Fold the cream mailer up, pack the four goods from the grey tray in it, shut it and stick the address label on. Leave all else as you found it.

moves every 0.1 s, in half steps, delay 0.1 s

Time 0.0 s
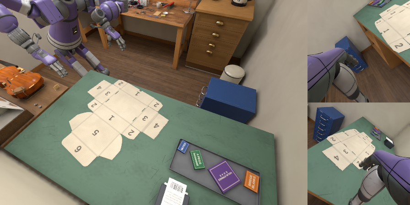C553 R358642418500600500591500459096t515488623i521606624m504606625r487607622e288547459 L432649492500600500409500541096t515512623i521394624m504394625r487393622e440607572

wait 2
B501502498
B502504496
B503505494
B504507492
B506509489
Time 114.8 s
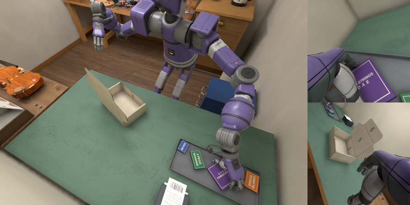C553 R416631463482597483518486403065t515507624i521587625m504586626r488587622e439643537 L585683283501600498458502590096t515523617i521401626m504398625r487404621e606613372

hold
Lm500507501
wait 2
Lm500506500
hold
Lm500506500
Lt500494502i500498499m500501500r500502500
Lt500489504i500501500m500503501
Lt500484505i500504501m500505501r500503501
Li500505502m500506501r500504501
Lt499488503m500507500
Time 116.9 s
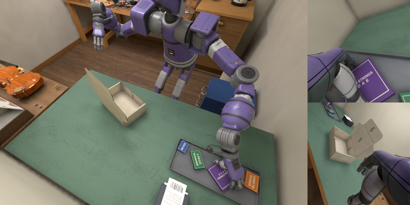C553 R416631463482597483518486403065t515507624i521587625m504586626r488587622e439643537 L585682283500600499457501591096t516518620i521400626m504402625r488403621e606613371

L497450503500504500500t500488503r500502500
L487458510500508500500t501491503i500503500m500503500r500502500
L468468526500520500500t501492502i500503500
L459480531500526500500t501506500i500496498m500505500r500505500
L474492522t500504500i500496498m500505500r500505500
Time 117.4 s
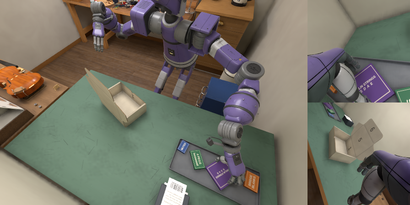C553 R416631463482597483518486403065t515507624i521587625m504586626r488587622e439643537 L580672286500600499467502594078t515502624i521408627m504411625r488407622e610609373

Lt500498500m500505500r499505500
L500502500502500501500t500494500i500501499m500505500r499505500
L501500498t500495500i500503500m500505500r500505500
Lt500496500i500504500m500505500r500505500
L500500500t500495500i500505500m500505500r500505500
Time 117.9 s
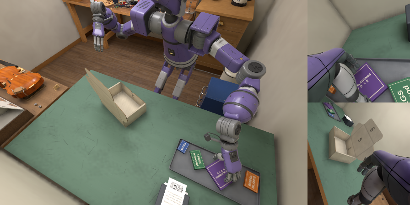C553 R416631463482597483518486403065t515507624i521587625m504586626r488587622e439643537 L579671288500600499471501596074t515502624i521407626m504419625r487415622e612609375

Lt500495500m500505500r500505500
Lt500495500i500504500m500505500r500505500
Lt500495500i500505500m500505500r500505500
Lt500495500m500505500r500505500
Lt500495500i500504500m500505500r500505500
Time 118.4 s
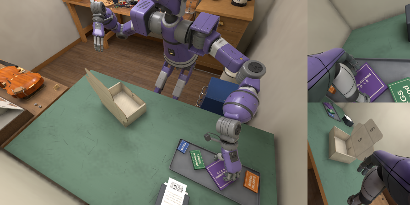C553 R416631463482597483518486403065t515507624i521587625m504586626r488587622e439643537 L578671288500600499471501596059t515494624i521414625m504427625r487422622e612609375

Lt500495500i500505500m500505500r500505500
Lt500495500m500505500r500505500
Lt500495500i500505500m500505500r500505500
Lt500495500i500505500m500505500r500505500
Lt500495500i501505500m500505500r500505500
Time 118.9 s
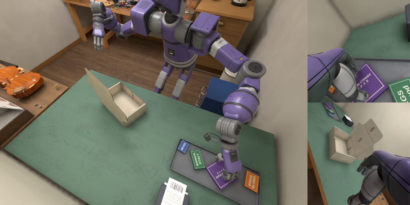C553 R416631463482597483518486403065t515507624i521587625m504586626r488587622e439643537 L579671288500600499471501596045t515487624i520420625m504434625r487430622e612609375

Lt500495500i501505500m500505500r500505500
Lt500494500i500505500m500505500r500505500
Lt500494500i500505500m500505500r500505500
Lt500494500i500505500m500505500r500505500
Lt500495500i500505500m500505500r500505500
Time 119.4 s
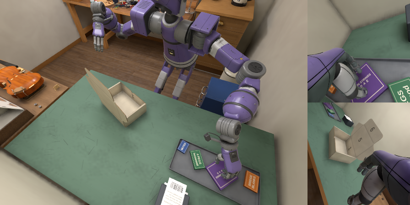C553 R416631463482597483518486403065t515507624i521587625m504586626r488587622e439643537 L579671288500600499471501596029t515479624i521428626m504442625r487438622e612609375

Lt500495500i500505500m500505500r500505500
Lt500494500i500505500m500505500r500505500
Lt500494500i500506500m500504500r500505500
Lt500494500i500506500r500505500
Lt500494500i500506500r500505500
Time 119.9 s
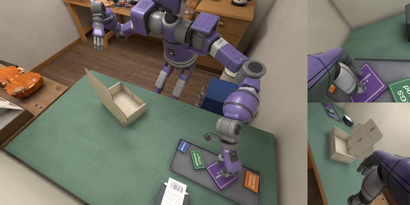C553 R416631463482597483518486403065t515507624i521587625m504586626r488587622e439643537 L579671288500600499471501596014t515471624i521436626m504449625r487445622e612609375

Lt500494500i500506500
Lt500494500i500506500
Lt500499500i500501500m500493500r500493500
Lt500506500i500493500m500485501r500486500
L503502499500498500500t500513500i500486500m500480501r500482500
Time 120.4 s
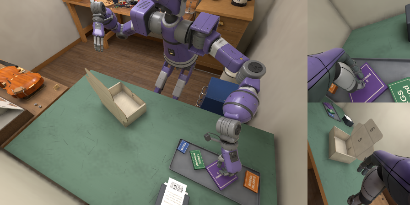C553 R416631463482597483518486403065t515507624i521587625m504586626r488587622e439643537 L579671288500600499471501596003t515464625i521443626m504449625r487448622e612609375

L503504499500496500500t500517500i500483500m500481500r500482500
L503506497500496500500t500518500i500482500m500486499r500482500
L503506497500496500500t500518500i500482500m500484500r500487500
L503504497500494500500t500518500i500482500m500482500r500482500
L503504497500494500500t500519500i500482500m500480500r500482500
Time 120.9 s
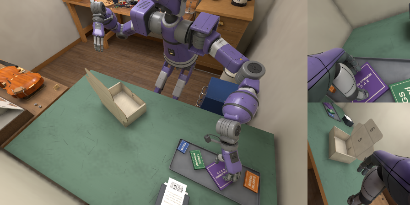C553 R416631463482597483518486403065t515507624i521587625m504586626r488587622e439643537 L579672287500600499468501595056t515489625i521417626m504419626r487420622e611609374

L503506497500494500500t500517499i500484499m500480499r500480500
L505508498500494500500t500518497i500483497m500481498r500480498
L505506498498494499500t500519493i500483493m500482495r500481494
L506506496498494499500t499516493i500486493m500486494r500485493
L506506496500494500500t500510495i500493495
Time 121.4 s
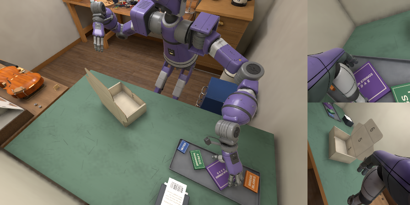C553 R416631463482597483518486403065t515507624i521587625m504586626r488587622e439643537 L581674287500600499462501593096t515517621i521390622m504389623r487389619e610610374

L505506498500494500500t500503498
L503506497500494500500i500497497
L503506497500494500500
L503506497500494500500
L503506497
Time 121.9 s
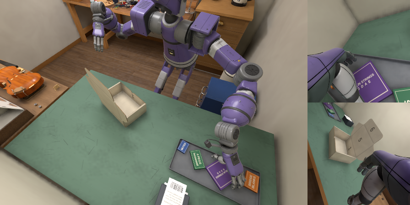C553 R416631463482597483518486403065t515507624i521587625m504586626r488587622e439643537 L582676286500600499457501590096t515522618i521384618m504383619r487383615e609611373

L503504499500496500500
L503504499
L503502499500496500500
L503502499
hold
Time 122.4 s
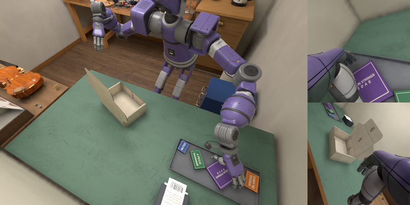C553 R416631463482597483518486403065t515507624i521587625m504586626r488587622e439643537 L582677285500600499454501589096t515522618i521384618m504383619r487383615e608611372

hold
L500516500
L500532500
L500536500
L498526499
